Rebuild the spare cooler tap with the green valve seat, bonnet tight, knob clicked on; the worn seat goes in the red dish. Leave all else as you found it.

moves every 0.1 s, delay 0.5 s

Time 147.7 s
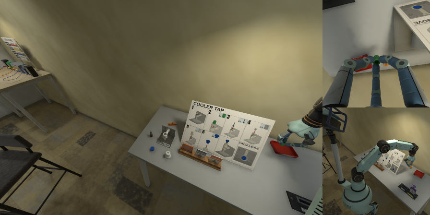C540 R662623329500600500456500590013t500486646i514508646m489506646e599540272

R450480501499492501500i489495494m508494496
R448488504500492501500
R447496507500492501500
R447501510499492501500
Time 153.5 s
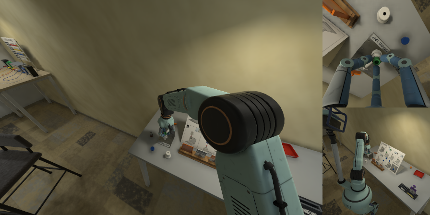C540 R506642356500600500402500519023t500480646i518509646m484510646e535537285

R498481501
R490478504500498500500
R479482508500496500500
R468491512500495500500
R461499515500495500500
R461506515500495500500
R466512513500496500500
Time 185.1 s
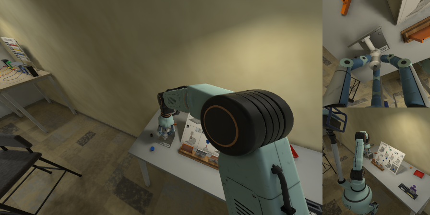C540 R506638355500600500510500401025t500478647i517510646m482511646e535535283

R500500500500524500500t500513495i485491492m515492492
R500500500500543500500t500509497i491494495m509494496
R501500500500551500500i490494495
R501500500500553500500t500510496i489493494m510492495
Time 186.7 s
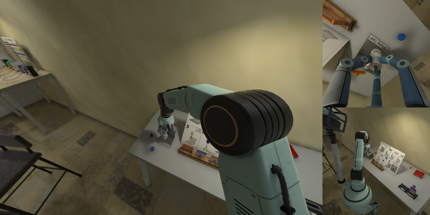C540 R505638355500600500409500541021t500481646i514510646m484511646e535535283

R502500498499553500500
R501500498499553500500
R501500497499553500500
R501500497500553499500t500509496i485492492m511488493
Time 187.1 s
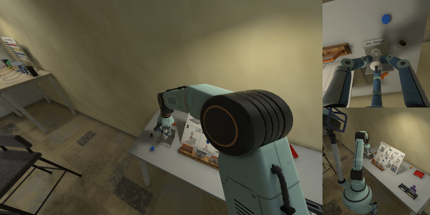C540 R506638355500600500467500595021t500481646i515511646m485512646e535535283

R500500498500554499500
R500500498499554500500
R500500498499553500500i483492491m510489493
R500500498500553500500
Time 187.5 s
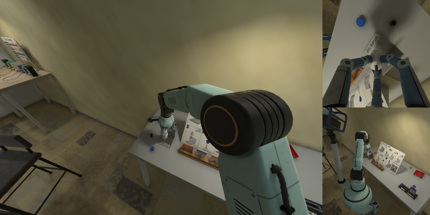C540 R506638355499600500546500589021t500481646i516510646m486512646e535536283

R500500498500553500500
R500500498499554500500
R500500498499553500500
R500500499500549499500t500512495i484493492
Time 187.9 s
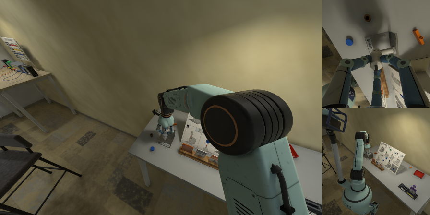C540 R506638355500600500596500527021t500480646i516509646m486511646e535536283

R499500499500531499500
hold
hold
hold
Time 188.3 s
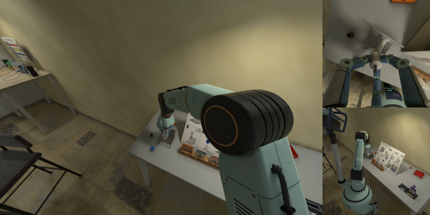C540 R506639355499600500586500449021t500479646i515509646m486510645e535535283

Rt500506497i493497497m505495497
R500499499500499500500t500500499i499500500m501500500
R500500499500498500500t500498500i502501500m498501500
R500500499500496500500t500496500i503502500m496502500
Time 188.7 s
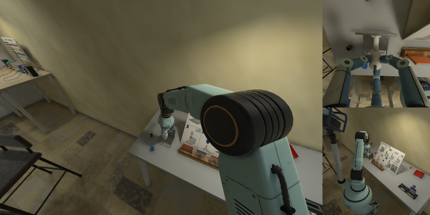C540 R506639355500600500562500421021t500479647i515509646m485510646e535535283

R500500500500489500500t500491500i510506500m490505500
R500500500500479501500t500490500i510506500
R500501500500466501500t500495500i508504500
R500502500500454500500
R500502500500449500500t500502500m498500500
R500501500500449500500
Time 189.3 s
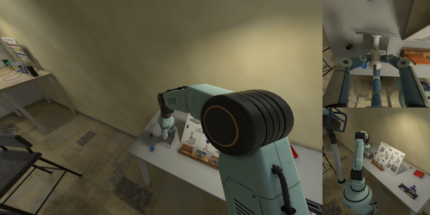C540 R506639354500600500564500423026t500476647i517510646m484511646e535535283

R500501500500448500500
R500502500500448500500
R500502500500448501500
R500501500500448501500
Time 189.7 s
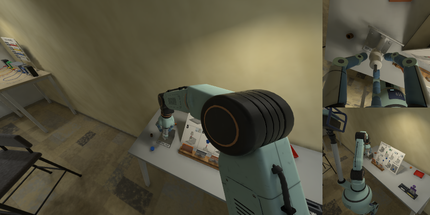C540 R506639354500600500593500463045t500468647i526515646m475515646e535535283

R500501500500449500500
R500502500501449500500
R500502500500448500500
R500501500500448500500
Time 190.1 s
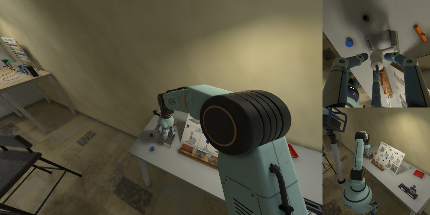C540 R506640354500600500592500540045t500470647i526515646m474515646e535536283

R500501500500448501500
R500502500500448501500
R500502500500449500500
R500502500500448500500
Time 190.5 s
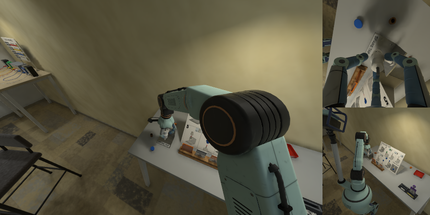C540 R506640354500600500536500593045t500470647i526515646m474515646e535536283

R500501500500448500500
R500501500501448500500
R500502500501448500500
R500502500500449500500
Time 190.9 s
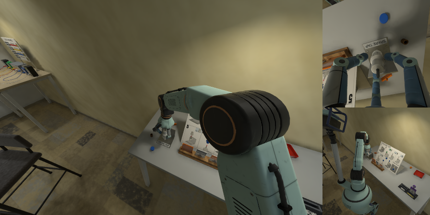C540 R506641354499600500459500591045t500470647i526515646m474515646e535536284

R500501500500448500500
R500501501500448500500
R500502500500449500500
R500502500500449501500
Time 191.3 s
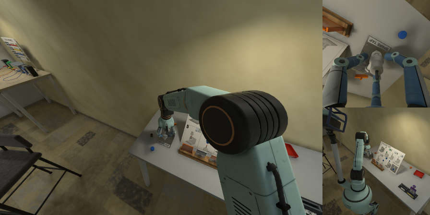C540 R506642354500600500406500534045t500470647i526515646m474515646e535536284

R500501500500448501500
R500501500501448500500
R500502500501449500500
R500502500500452500500
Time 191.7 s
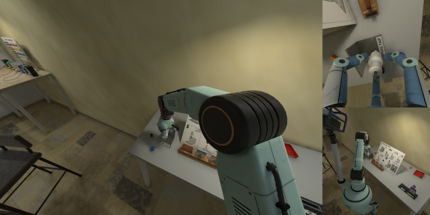C540 R506642354500600500410500457045t500470647i526515646m474515646e535537284

R500501500500470500500
R500500500500490500500
hold
hold
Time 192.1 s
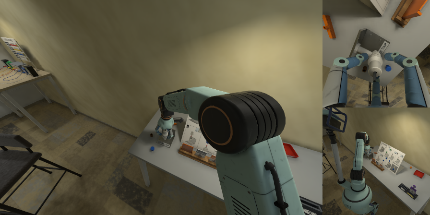C540 R506643354500600500467500406045t500470647i526515646m474515646e535537284

Rt500505500i497498500m503498500
R500500500500501500500
R500500500500502500500t500505500i497498501m503498501
Rt500499500i496498501m503498501
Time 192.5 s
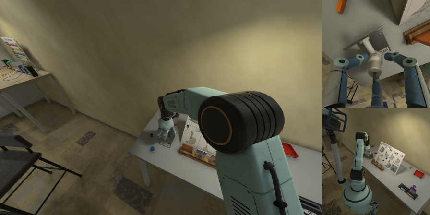C540 R506643354500600500512500401045t500470647i526515646m474515646e534537285

R500500499500501500500i496498500m504498500
R500500499500502500500t500499500i495497500m505498500
R500500500500502500500i495497500m505498500
R500500500500505500500i495497500m501500500
R500500500500523500500t500505499i496498498m505497498
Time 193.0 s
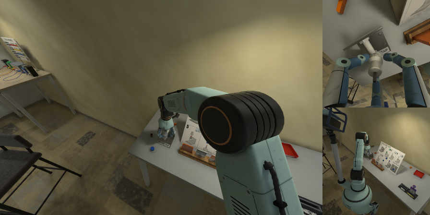C540 R506643355500600500511500401038t500473647i524513647m477513647e534537285

R500500501500542500500t500511496i488494494m512493494
R500500501500549500500t500516494i482491490m519488490
R501500500500551500500t500517493i479490488m521486487
R501500500500551500500m521485487
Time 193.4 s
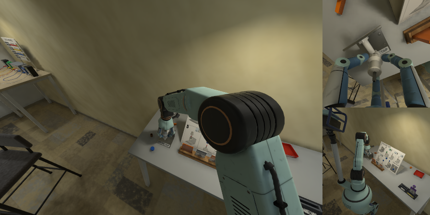C540 R506643354500600500508500400034t500471647i520511647m480512647e535537285

R501500500499551500500t500515494i481490489
R501500500499551499500m520485488
R502500500499551499500
R502499500500551500500
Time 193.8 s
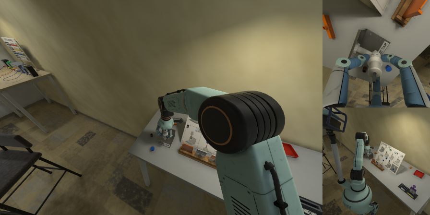C540 R506643354500600500449500414031t500474646i518510646m481513647e535537284

R502499500500550500500
R503500499499550500500
R503500499499551500500
R503499499499551499500
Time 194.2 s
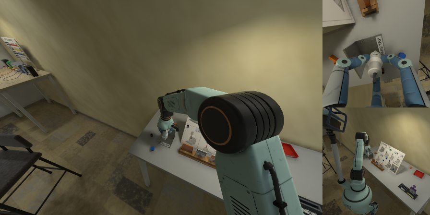C540 R505644354500600500403500476030t500475646i518511646m480513647e535537285

R503499498499551499500t500512495i480488489m520483488
R502500498499551500500
R502500498499547500500i478491489m518481488
R502499497499530500500
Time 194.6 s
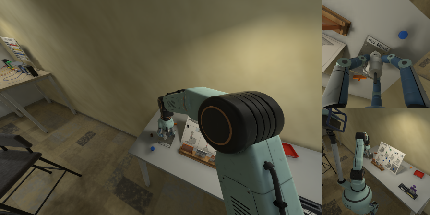C540 R505644355499600500414499551030t500476646i518512646m480514647e535537284

Ri475494488m515478488
R502500497500502499500
hold
Ri474495488m513476488
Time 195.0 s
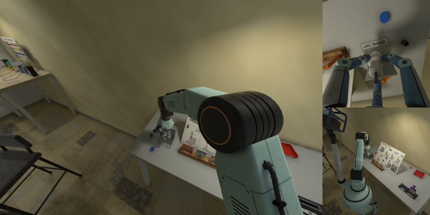C540 R505644355499600500473500596031t500476646i521509647m483516646e535537284

R502499497499501500500t500510496i480496491m513484491
Rt500503499i493499498m504494498
Rt500499500i502499500m499500500
Rt500496500i503500500m497501500
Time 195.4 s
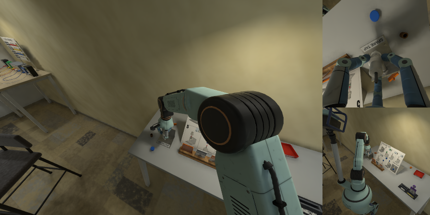C540 R506644355500600501490499599031t500476646i521510647m484517646e535537284

R501500498t500495500i503501500m495501500
Rt500497500
Ri501500499
Rt500501500m499500500
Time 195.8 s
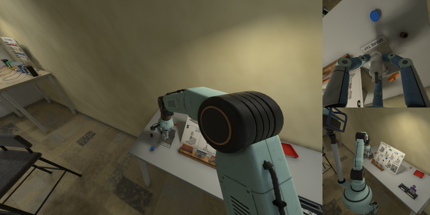C540 R506644355500600500490500600032t500476646i521512647m485518646e535537285

hold
hold
Rt500504500i495499500m501492500
R499500501
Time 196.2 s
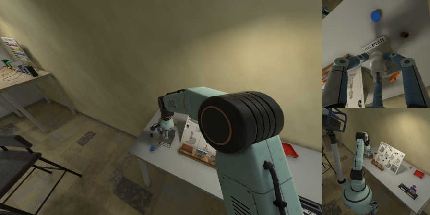C540 R506644354500600500491500600041t500471646i525513647m480520646e535537285

Rt500504500i498500500
R499500501500501500500t500504501i500501500m499498500
Rt500499500i497499499m501498499
R500500500500501500500t500506497i489495496m509493496
R500500500500502500500t500512494i482490492m517489492
Rt500516493i479488489m521487489
R500500500500502500500t500510496i486492494m514491493
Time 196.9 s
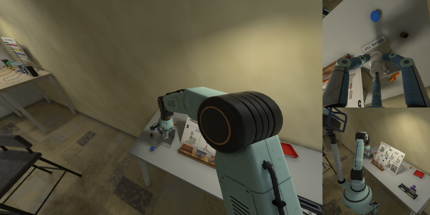C540 R506644355500600500491500600035t500475646i523512647m479514647e534537285

R500500500500504500500
R500500500500515500500i486493494
R500500500500527500500
R500500500500532500500t500511496i484495493m513489493
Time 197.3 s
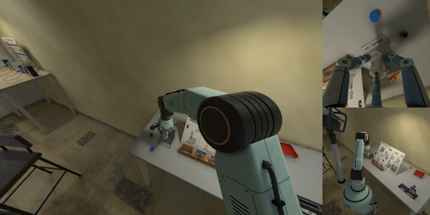C540 R506644355500600500493500600032t500476646i521512646m480513646e534538285

R500499500500532500500t500513495i480496492m513485492
R500499500500530500500t500514494i477498491m513481491
R500500500500527500500t500515494i476500491m513478490
R501499500500516500500i476504491m513476490
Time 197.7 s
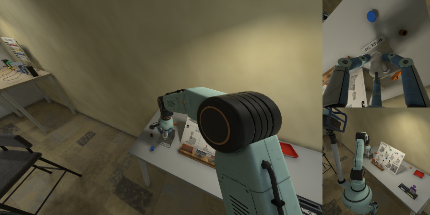C540 R506644355500600500504500600031t500477646i522510646m481514646e534538285

Ri476507492m511474490
R501499500500502500500t500514493i475509491m510473489
hold
Ri474510491m510471489
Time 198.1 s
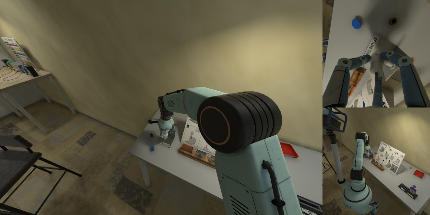C540 R505644355500600500549500587031t500477646i523504645m484518646e534538285

Rt500511496i480505494m510479492
Rt500504498i494499498m504494498
Rt500500499i501497500m500502500
Rt500498500i503498500m498503500
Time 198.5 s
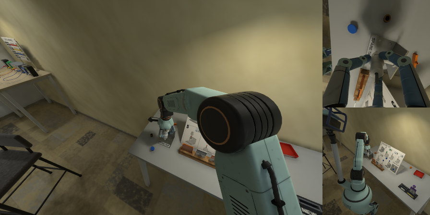C540 R505644355500600500560501580030t500478646i523502645m484519646e534538285

Rt500496500i504499499m495503500
Rt500494500i505503499m492500500
Ri504506500m493497501
Rt500498501i501507501m494496501
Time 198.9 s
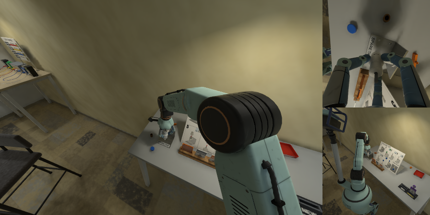C540 R505644355500600500560500580031t500476646i522508646m483517646e534538285

Ri499505501
Rm498498500
Ri499502500m499499500
hold
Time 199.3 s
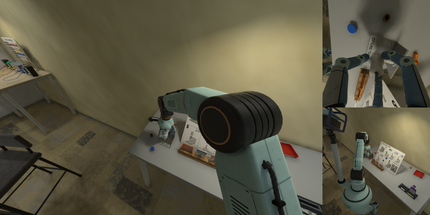C540 R505643355500600500561500579040t500472646i526507646m480520646e534538285

hold
R500490500500497500500t500503499i497499499m503498499
R500480500500494500500t500507497i492495497m508495497
R500478500500489500500t500503499i497498499m503498499
R500479500500484500500t500506498i493496497m508495497
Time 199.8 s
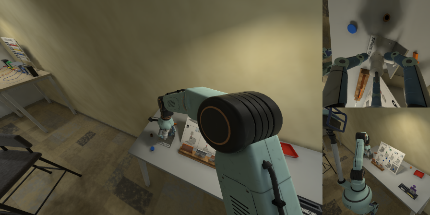C540 R505643355500600500561500579045t500470647i527515647m474516647e534538285

R500480500500482500500t500499501i500500501m500500501
R499480500500482500500t500497502i503502502m497502502
R498480499500482500500t500496502
R496480498500481500500
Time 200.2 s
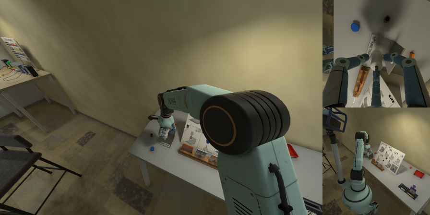C540 R506638355500600500556500583035t500474645i522513645m478513645e535536283

R492485494500482500500
R488489491500482500500
R486493489500482500500
R484498488500482500500
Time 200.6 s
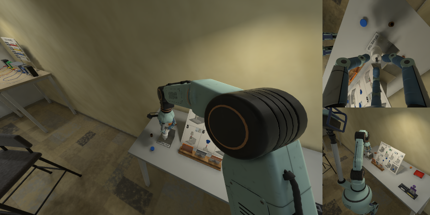C540 R505629355500600500531500595035t500474646i522513646m478513646e536533281

R484502488500482500500
R484504489499482500500
R485507489499482500500
R486511489500482500500
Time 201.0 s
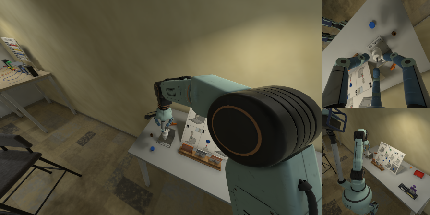C540 R501623352500600500503500600039t500473647i524514646m476514647e535531277

R488513490500482500500
R489515492500482500500
R490516493500482501500
R492517494500482501500
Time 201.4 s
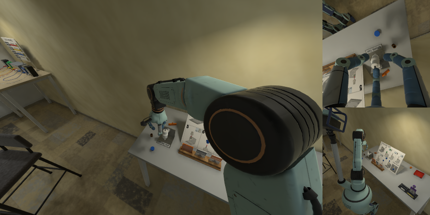C540 R494624347500600500475500597039t500473647i524514646m476514647e533530275

R494518494500482500500
R494519495500482500500
R495520497500482500500
R497520498500482500500
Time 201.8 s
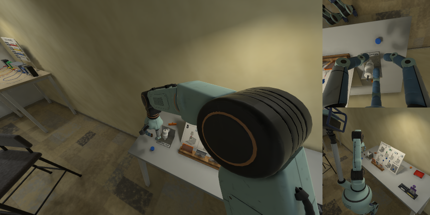C540 R489630343500600500449500586039t500473647i524514646m476514647e530530275

R498520498500481500500
R498520498500482500500
R499520499500483500500
R499520500501484501500
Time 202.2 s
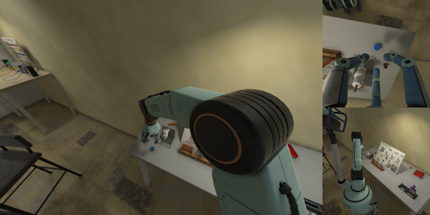C540 R486638340500600500428500569039t500473647i524514646m476514647e528532276

R500519500500490501500
R500515500500497500500
R500509500
hold
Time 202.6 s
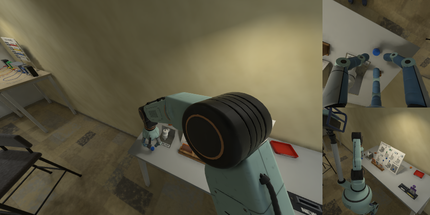C540 R485647339500600499411501546039t500473647i524514646m476514647e526535279

hold
hold
hold
R500506500
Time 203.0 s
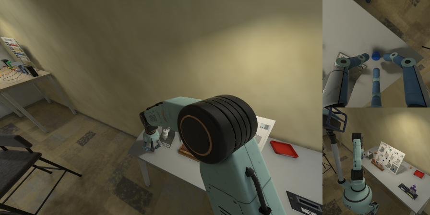C540 R485654339500600500406500535039t500473647i524514646m476514647e524538282

R501512499
R501514499
R500512500
R500508500
hold
